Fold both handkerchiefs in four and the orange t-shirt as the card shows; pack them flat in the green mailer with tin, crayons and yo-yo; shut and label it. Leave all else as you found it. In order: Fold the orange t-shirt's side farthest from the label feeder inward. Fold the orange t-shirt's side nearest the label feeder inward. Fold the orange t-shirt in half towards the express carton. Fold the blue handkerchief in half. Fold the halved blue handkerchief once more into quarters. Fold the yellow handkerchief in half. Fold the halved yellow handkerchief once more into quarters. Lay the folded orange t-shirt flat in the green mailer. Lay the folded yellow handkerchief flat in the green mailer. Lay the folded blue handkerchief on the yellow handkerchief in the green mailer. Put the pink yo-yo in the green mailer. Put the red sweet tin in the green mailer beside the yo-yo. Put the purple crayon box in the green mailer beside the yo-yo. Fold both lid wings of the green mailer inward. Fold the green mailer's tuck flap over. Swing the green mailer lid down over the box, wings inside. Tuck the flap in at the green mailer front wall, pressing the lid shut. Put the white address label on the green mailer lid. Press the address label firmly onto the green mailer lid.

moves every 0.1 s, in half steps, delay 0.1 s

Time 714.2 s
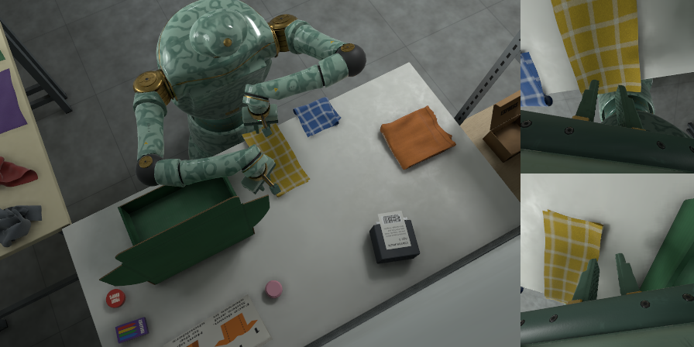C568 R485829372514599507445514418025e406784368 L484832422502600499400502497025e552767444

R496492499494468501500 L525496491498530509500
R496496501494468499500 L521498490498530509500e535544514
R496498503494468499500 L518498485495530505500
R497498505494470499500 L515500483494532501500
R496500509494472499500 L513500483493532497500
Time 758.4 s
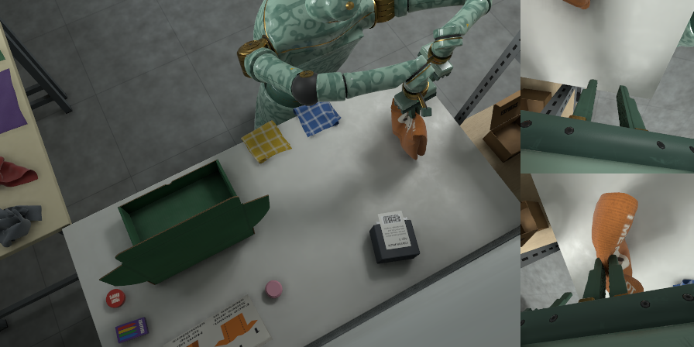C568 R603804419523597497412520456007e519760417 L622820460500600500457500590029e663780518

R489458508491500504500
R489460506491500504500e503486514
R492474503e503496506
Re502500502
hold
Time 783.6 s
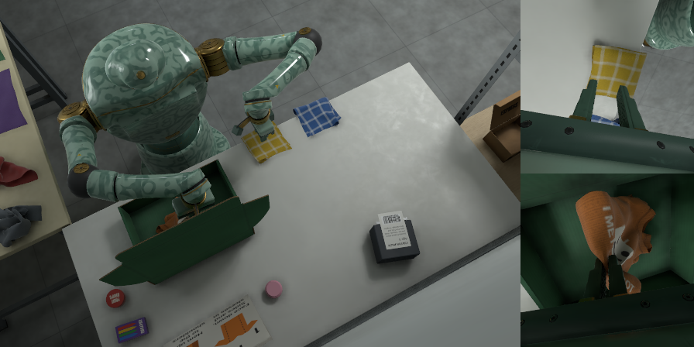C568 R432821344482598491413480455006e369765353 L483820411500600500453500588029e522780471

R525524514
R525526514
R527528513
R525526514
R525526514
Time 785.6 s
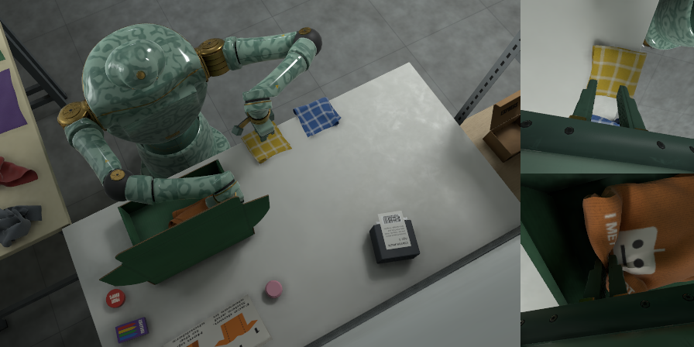C568 R452846354490599495411489455006e386783356 L483820411500600500453500588029e522780471

hold
hold
hold
R498490500496500509500
R498480500491500518500
R498478502489500520500
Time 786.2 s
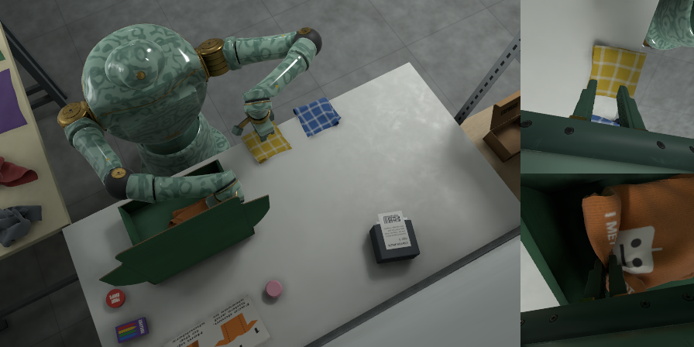C568 R452844354486599493412485455006e387782357 L483820411500600500453500588029e522780471

R498480500489500520500
R498484500489502518500e534504532
R498486502489502518500e534514530
R498490502491500518500
R500492500491500518500
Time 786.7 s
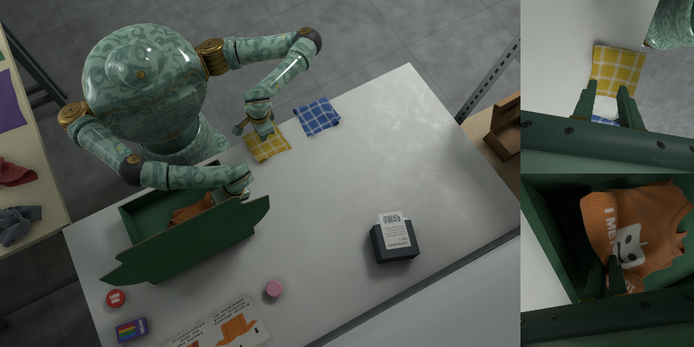C568 R452840354469594484417465458006e396782367 L483820411500600500453500588029e522780471

R500494500494500511500
hold
hold
hold
hold
hold
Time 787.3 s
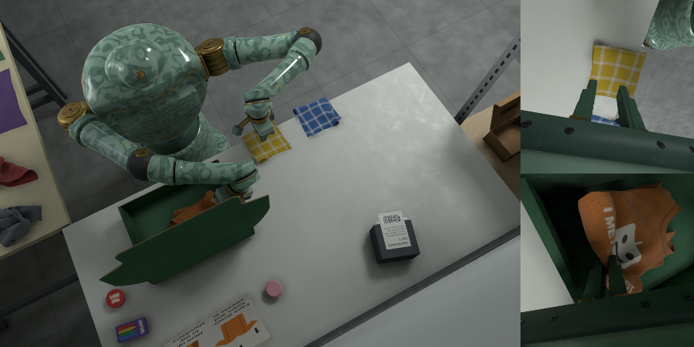C568 R452839354462591481419458459006e401783372 L483820411500600500453500588029e522780471

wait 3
R498498500498500500512
hold
R498498502500500500506
R500498502
R500496500500500500506
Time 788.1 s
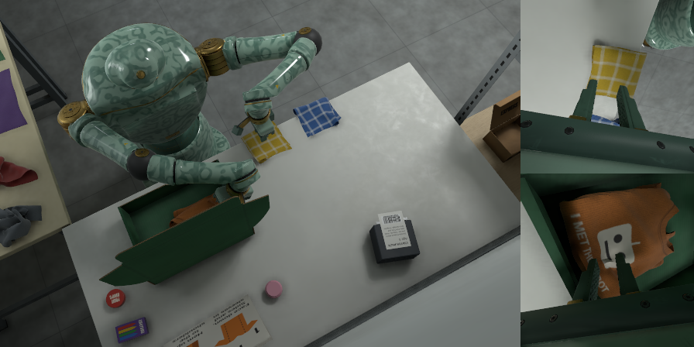C568 R452839354462591480419458459024e401783372 L483820411500600500453500588029e522780471

hold
R500496502500500500506
hold
R500496502
R500490502502500498500
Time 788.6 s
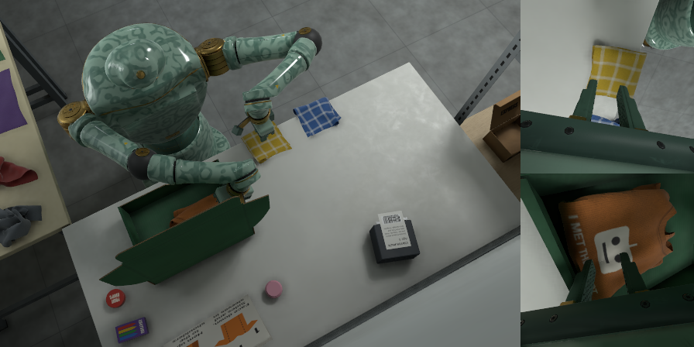C568 R452839354462591481419458459036e401783372 L483820411500600500453500588029e522780471

R503480504503500493504
R505472505504500491500
R505466505506500489500
R501462504504500489500
R494460503502500487500
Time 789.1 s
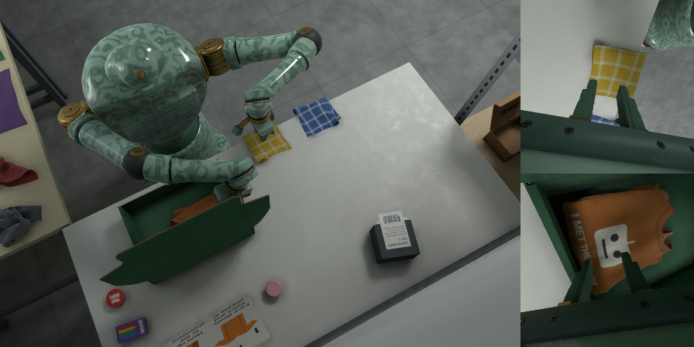C568 R453833355468593483417464457040e399779371 L483820411500600500453500588029e522780471

R489458504502498487500
R485458505504498487500
R481460508502498487500
R477464508502500487500
R471468509502500487500
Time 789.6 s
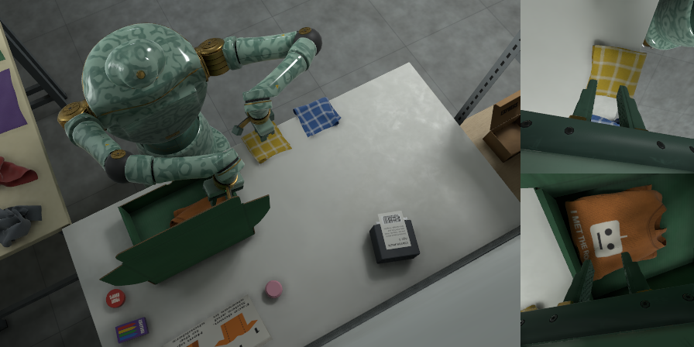C568 R450822356480597485414475456040e389770365 L483820411500600500453500588029e522780471

R465474508501498486500
R459478510501498486500
R452478513499500486500
R444480516499500484500
R436482518499500484500
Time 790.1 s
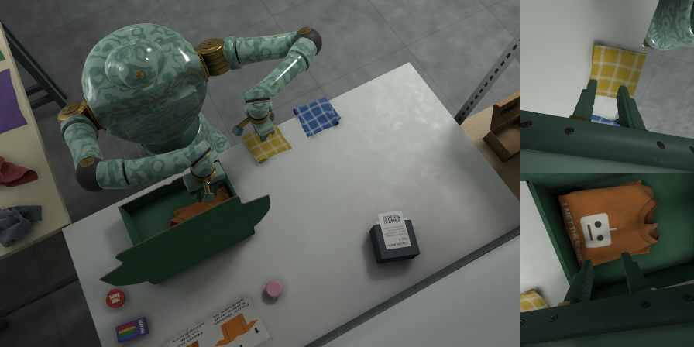C568 R440815358494599485411487455040e372763356 L483820411500600500453500588029e522780471

R430486517501500486500
R426490518501498486500e412502475
R444492514500498490500e434504484
R473496507e472504493
Re498502498
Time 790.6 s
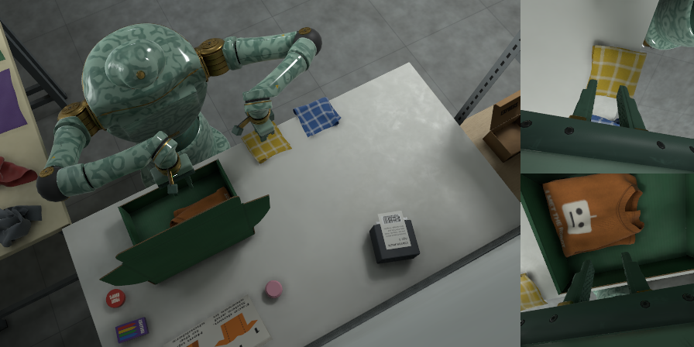C568 R423811362508598484411500454040e350761350 L482820411500600500453500588029e522780471

hold
hold
R496500499500492502500 L493498495
R493502497499478504497 L487498484498500498500
R491506494499468504500 L482500477
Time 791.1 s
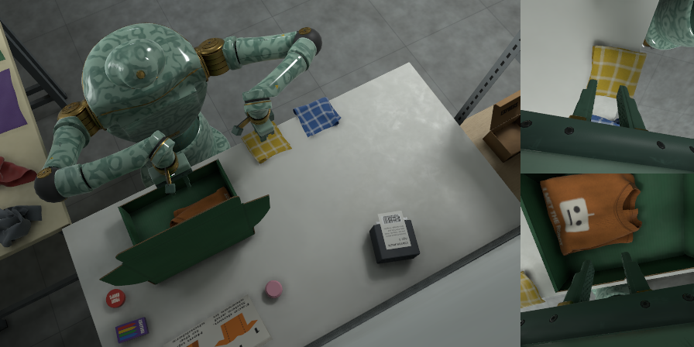C568 R422811363508598485412499452040e349762349 L482820411500600500453500588029e521780470

R491506494499466504500 L482500477498500498500
R489506496497466507500 L482498477496500499500
R489506496497466507497 L480498477
R489506496497468507500 L480498477498502498500
R489506494497468507500 L479498475498502498500
